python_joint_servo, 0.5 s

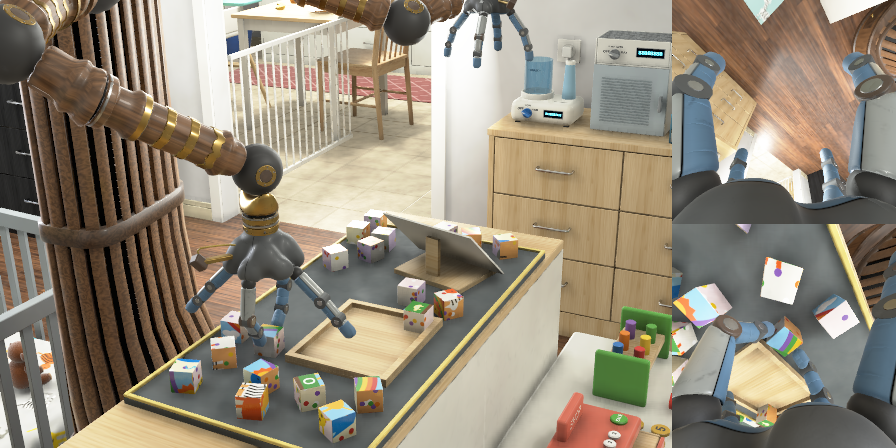R joints 73 89 -127 116 71 -58 -43, 505 -428 58, 0 0 -100, -2 100 0, 46, tips 0 -32 179, 146 0 157, 0 33 179, -146 0 157. L joints 14 65 60 81 -58 -112 9, 575 755 290, 0 0 -100, 0 -100 0, 195, tips 0 110 179, 110 0 179, 0 -110 179, -110 0 179. Torso joints 468. Base. Camera 1180 -1656 801, -38 85 -37, 92 39 -4
right.servo_j([1.272, 1.554, -2.211, 2.017, 1.239, -1.008, -0.743])
right.gripper.move(0.046)
right.move_thumb(0.000, -0.032, 0.179)
right.move_index(0.146, 0.000, 0.157)
right.move_middle(0.000, 0.033, 0.179)
right.move_ring(-0.146, 0.000, 0.157)
left.servo_j([0.242, 1.137, 1.043, 1.406, -1.011, -1.962, 0.156])
left.gripper.move(0.195)
left.move_thumb(0.000, 0.110, 0.179)
left.move_index(0.110, 0.000, 0.179)
left.move_middle(0.000, -0.110, 0.179)
left.move_ring(-0.110, 0.000, 0.179)
torso.move(0.468)
base.move(0.000, 0.000, 0.000)

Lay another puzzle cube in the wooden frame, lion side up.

right.servo_j([1.271, 1.549, -2.214, 2.014, 1.232, -1.006, -0.740])
right.gripper.move(0.022)
right.move_thumb(0.000, -0.026, 0.177)
right.move_index(0.137, 0.000, 0.164)
right.move_middle(0.000, 0.023, 0.177)
right.move_ring(-0.139, 0.000, 0.163)
